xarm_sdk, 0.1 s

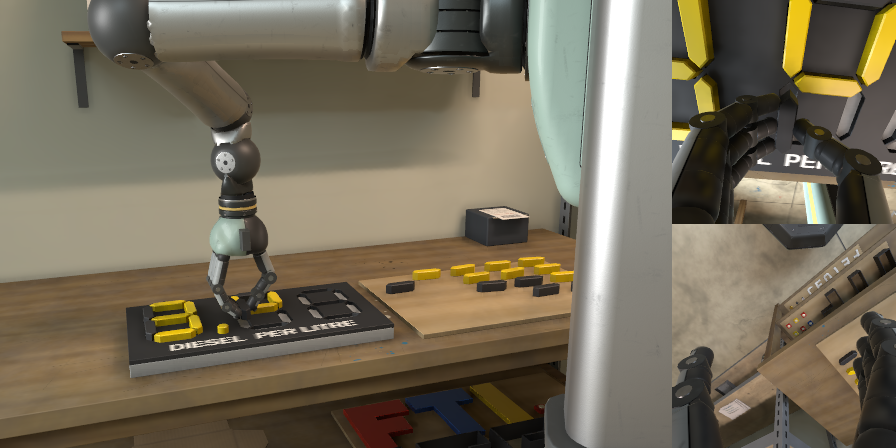R 397 -144 277, 0 0 -100, 0 100 0, 126, tips 0 -75 145, 23 74 147, 0 74 147, -23 74 147. L 229 582 62, -1 0 -100, 60 -80 0, 12, tips 0 16 144, 23 -12 146, 0 -13 146, -23 -14 146. Base. Camera -683 144 425, 93 28 -23, 29 -96 -1
right.set_servo_cartesian([396.9, -143.6, 276.7, -179.9, -0.1, -180.0])
right.set_gripper_position(850)
right.move_thumb(0.0, -75.3, 145.1)
right.move_index(23.0, 73.6, 146.7)
right.move_middle(0.0, 73.6, 146.7)
right.move_ring(-23.0, 73.6, 146.7)
left.set_servo_cartesian([229.2, 582.2, 62.2, -179.8, 0.2, 36.9])
left.set_gripper_position(78)
left.move_thumb(0.0, 16.4, 144.1)
left.move_index(23.0, -12.3, 146.3)
left.move_middle(0.0, -12.8, 146.2)
left.move_ring(-23.0, -13.7, 146.3)
base.move(0.0, 0.0, 0.0)

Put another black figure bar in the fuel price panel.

right.set_servo_cartesian([396.7, -143.8, 276.7, -179.9, -0.1, -180.0])
left.set_servo_cartesian([229.5, 583.0, 53.0, -179.8, 0.2, 36.9])
left.set_gripper_position(0)
left.move_thumb(0.0, 8.6, 141.1)
left.move_index(23.0, -8.7, 144.9)
left.move_middle(0.0, -7.0, 143.7)
left.move_ring(-23.0, -10.1, 144.8)
base.move(0.1, 0.1, 0.0)
